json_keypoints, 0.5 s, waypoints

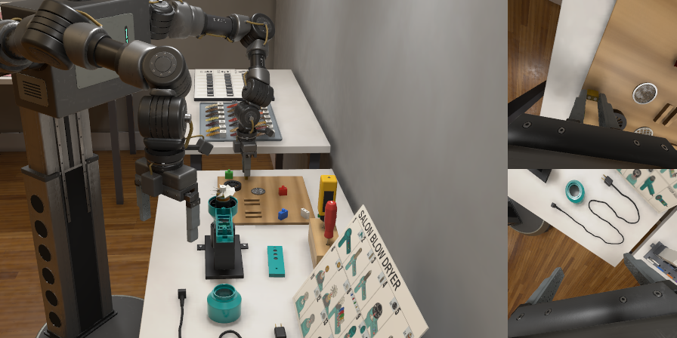R 670 -369 349, 0 0 -100, 100 -5 0, 110. L 294 441 40, 0 0 -100, 72 -69 0, 21. Base. Camera 1305 -1054 900, -50 76 -43, 83 56 2
{"right": {"points": [669.8, -369.0, 469.3, 605.2, -366.0, 349.2, 735.1, -372.3, 349.5]}, "left": {"points": [293.5, 440.5, 160.5, 308.9, 426.8, 40.5, 279.1, 455.3, 40.5]}, "base": [0.0, 0.0, 0.000]}

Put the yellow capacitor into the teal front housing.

{"right": {"points": [669.9, -368.9, 469.3, 605.3, -365.9, 349.1, 735.2, -372.2, 349.5]}, "left": {"points": [320.0, 392.4, 246.0, 335.5, 381.5, 126.1, 305.0, 403.2, 126.0]}, "base": [0.1, 0.0, 0.000]}
